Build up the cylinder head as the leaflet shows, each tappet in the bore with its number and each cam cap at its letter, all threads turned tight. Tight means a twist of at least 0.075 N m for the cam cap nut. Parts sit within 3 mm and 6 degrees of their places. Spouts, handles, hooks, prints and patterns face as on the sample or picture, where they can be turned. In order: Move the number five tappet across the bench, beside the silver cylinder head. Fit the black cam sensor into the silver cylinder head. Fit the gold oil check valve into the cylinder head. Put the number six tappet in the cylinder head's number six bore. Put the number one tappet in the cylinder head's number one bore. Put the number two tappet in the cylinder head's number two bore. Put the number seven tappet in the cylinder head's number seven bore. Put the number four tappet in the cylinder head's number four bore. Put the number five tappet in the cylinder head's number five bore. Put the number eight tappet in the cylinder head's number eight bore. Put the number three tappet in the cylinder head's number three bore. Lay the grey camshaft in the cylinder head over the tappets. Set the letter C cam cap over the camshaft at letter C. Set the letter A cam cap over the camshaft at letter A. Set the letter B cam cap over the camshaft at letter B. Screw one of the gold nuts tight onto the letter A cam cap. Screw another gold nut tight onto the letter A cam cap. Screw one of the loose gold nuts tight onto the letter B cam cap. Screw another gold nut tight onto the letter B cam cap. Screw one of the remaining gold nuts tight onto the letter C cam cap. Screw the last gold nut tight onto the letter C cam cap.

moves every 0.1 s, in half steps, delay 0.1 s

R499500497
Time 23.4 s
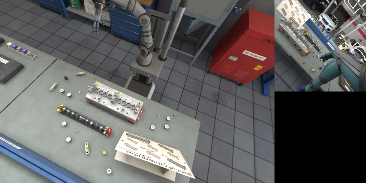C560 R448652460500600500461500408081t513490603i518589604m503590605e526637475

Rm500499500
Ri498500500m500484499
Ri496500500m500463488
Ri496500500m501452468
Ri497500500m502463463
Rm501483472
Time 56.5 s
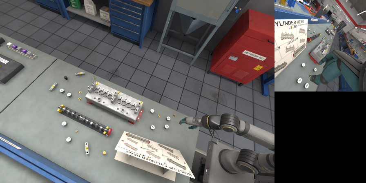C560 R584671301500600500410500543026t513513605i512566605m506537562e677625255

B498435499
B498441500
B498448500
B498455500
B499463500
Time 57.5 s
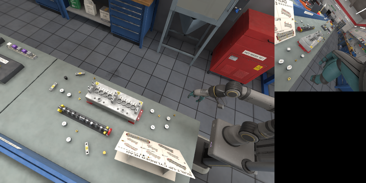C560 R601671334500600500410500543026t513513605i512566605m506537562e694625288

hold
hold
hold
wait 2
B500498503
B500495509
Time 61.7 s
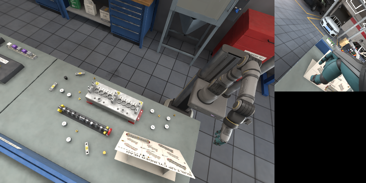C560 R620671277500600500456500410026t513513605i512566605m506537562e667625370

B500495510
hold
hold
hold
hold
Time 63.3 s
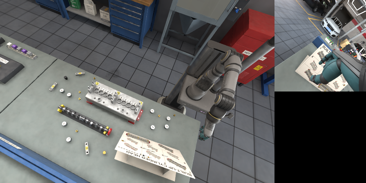C560 R594671285500600500458500409026t513513605i512566605m506537562e636625380

B507432499
B507429498
B508427498
B508426499
B508425499
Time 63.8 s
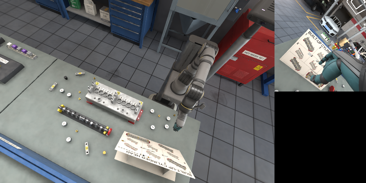C560 R563671296500600500458500409026t513513605i512566605m506537562e609625390

B508424499
B508425498
B508427498
B508431499
B507434499
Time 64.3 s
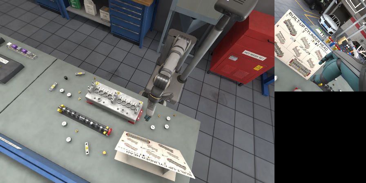C560 R522671310500600500457500410026t513513605i512566605m506537562e565625404

B507438499
B506443499
B506449499
B505455499
B504461499
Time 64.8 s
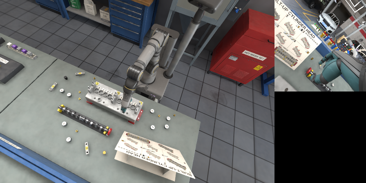C560 R493671320500600500457500410026t513513605i512566605m506537562e538625414

B503468499
B502476500
B502485500
B501493500
hold
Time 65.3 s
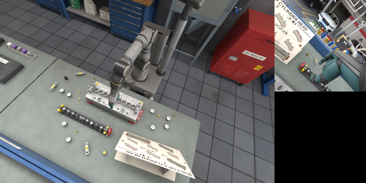C560 R481671324500600500457500410026t513513605i512566605m506537562e527625417

hold
hold
hold
R490484506500504500500t500502500i501498500
R477474516500508500500t500504500i501496500
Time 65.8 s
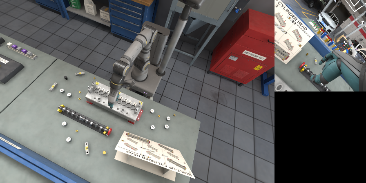C560 R481670324500600500456500410026t513513605i512566605m506537562e528625418

R450482538500518500500t500508499i501492499m500500498
R424504557500526500500t500502500i500498500m499500500
R408528571500532500500i500501500
R402540575500534500500m500500501
R401548577500534500500
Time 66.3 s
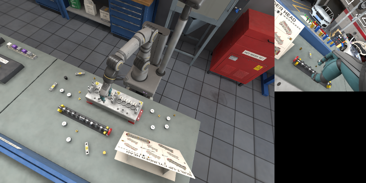C560 R466671336500600500441500420021t513517605i513562605m505537562e528625419

R401550577500534500500t500499500
R401550577500532500500
R404550576502532501500
R404550576502530501500
R404552576502528501500
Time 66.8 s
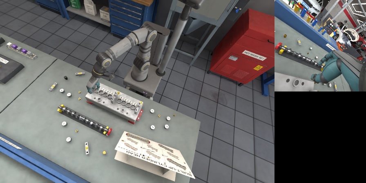C560 R447681351500600500424500435022t513516605i513563605m505537562e526625419

R402550575500526500500
R402550575500524500500
R402552575500522500500
R404554576502520501500
R404556574501516503500
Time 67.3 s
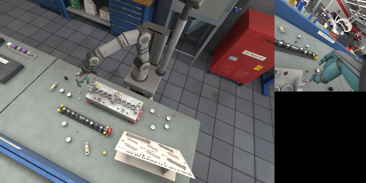C560 R424694369501600500413501451022t513516605i513563605m505537562e515626414

R405558572501516503500
R405558572499514502500
R407560573500512500500
R407560573500510500500
R407560573500508500500
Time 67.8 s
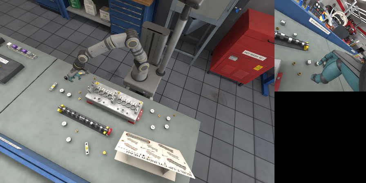C560 R406705383501600500409501459022t513516605i513563605m505537562e502630411

R407560573499508502500
R408560571499506502500
R408562571501506503500
R409562569
R412564567501504503500
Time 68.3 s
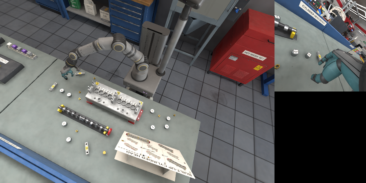C560 R383720401501600500407501464022t513516605i513563605m505537562e480644414

R419564563
R435556551
R453544537500502500500
R473526520
hold
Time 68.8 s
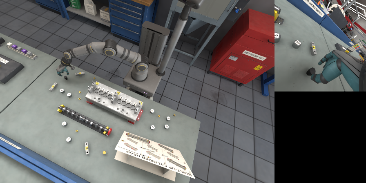C560 R370731411501600500406501465022t513516605i513563605m505537562e468660419

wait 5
R501498498
hold
R499498497
hold
hold
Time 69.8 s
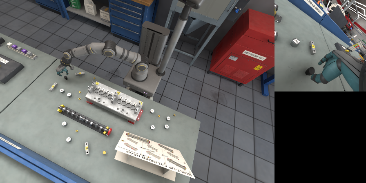C560 R370731411500600500406500466022t513516605i513563605m505537562e468661419

R501498498
R501502498
R502516496
R502532496
R502540496
R501538498
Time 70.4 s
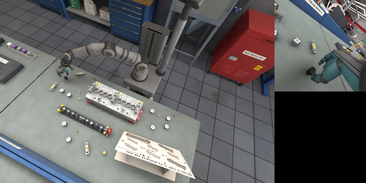C560 R370735411500600500406500466022t513516605i513563605m505537562e467662419

R501528498
hold
hold
hold
Rt500503500i500497500
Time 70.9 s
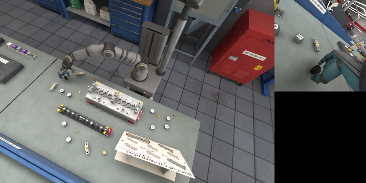C560 R370739411500600500406500466021t513516605i513563605m505537562e466664419

Rt500506500i500495500
hold
Rt500505500i500495500
Rt500505500i500495500
Rt500505500i500495500
Rt500501500i500499500
Rt500504499i500495499m500500499
Rt501508497i501491497m500500497
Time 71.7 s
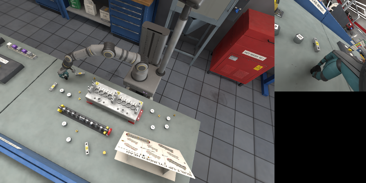C560 R370739411500600500406500466012t513523605i513556606m505537562e466663419

R501496498t501511497i501489497
R505476494m500500497
R512452484t501512497i502489497m500500497
R530432461500498500500
R549424435500496500500m500500497
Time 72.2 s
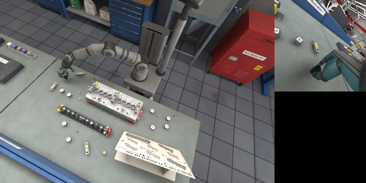C560 R372733409500600500406500465010t513524604i513555605m506537558e469659418

R565424416500494500500
R574426407500494500500
R581432406500492500500i501489497m500500498
R583434407500490500500
R588436409501486498500
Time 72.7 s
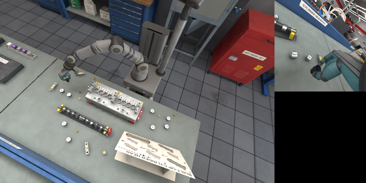C560 R387717390499600500408499461010t513524604i514555605m506537555e483642410

R591436413501482498500t501511497m500501498
R595438417501478498500
R599438423500474500500
R601438429498470499500
R605438433498466499500
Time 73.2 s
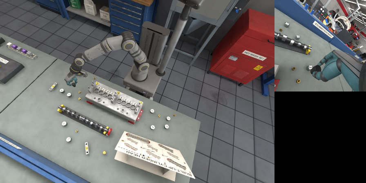C560 R408704372499600500416499446010t513524604i513555605m506538553e500631409

R609448439501460498500
R615464442501456498500
R616498447501454498500
R614530453501454498500
R607558458501454498500
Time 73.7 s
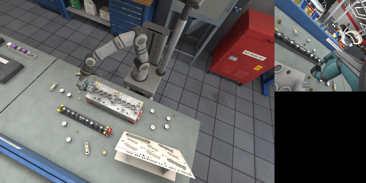C560 R433699360499600500437500423010t513524604i513555605m506538553e514626413

R595572464501458498500
R577568473499466497500
R556554480498474499500
R532532489
R513514495500494500500
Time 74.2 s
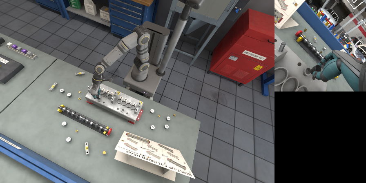C560 R449712354500600500457500410010t513524604i513555605m506538553e516626413

hold
R498500499
hold
hold
R499504497
R499508497
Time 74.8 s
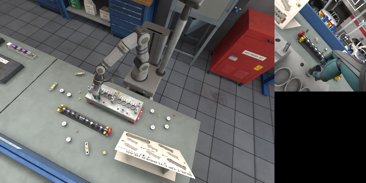C560 R449712354500600500458500409010t513524604i513555605m506538553e516626413

R499512497
R499510497
R498508499
R498508499
hold
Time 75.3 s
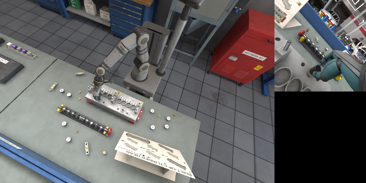C560 R449714354500600500458500409010t513524604i513555605m506538553e515626413

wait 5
R500500500
hold
hold
R499500502t502520493i503480492m500500501
R500500504t504532485i505468484
R502500505t505537480i507464479
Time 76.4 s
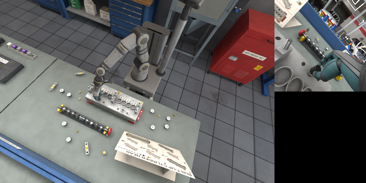C560 R449715354500600500458500409009t513525604i514555605m506538553e514626413

R502500505t505537480i506464478
R500506504m500500499
R498512504
R498518504
R501522503
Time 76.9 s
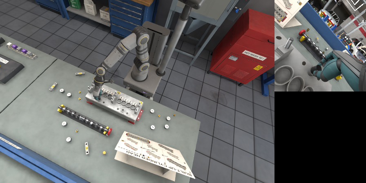C560 R449715354499600499458499409008t513526604i513555605m506538553e514626413

R501528503
R501528503
R499530502
R498530504
hold
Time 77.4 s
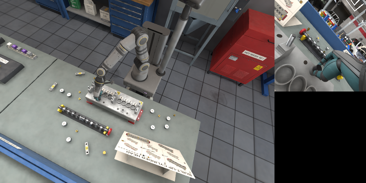C560 R449718354499600499458499409008t513527604i513555605m506538553e513627412

hold
hold
R497510501t504532483i506465481
R497500501t503526488i505471487
R496498498t502519493i503477492
R496496498t501515495i502482494
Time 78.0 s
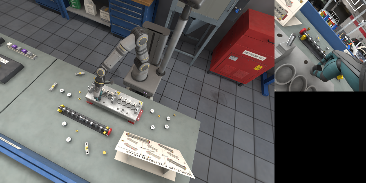C560 R450718354499600499458499409008t513527603i513556605m506538553e513627412

R496494498t501513496i503485495
Rt501511497i502487497
R497492501t501510497i502489497
R497492501t500509498i501490498
Rt500509498i501491498
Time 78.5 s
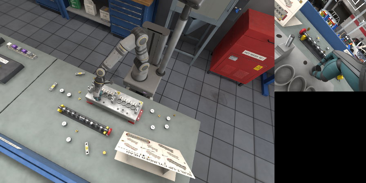C560 R449718354500600500458500409010t513524604i513555605m506538553e513627412

Rt500508498i501492498
hold
Rt500507498
Ri501492498
R500500500m500500501
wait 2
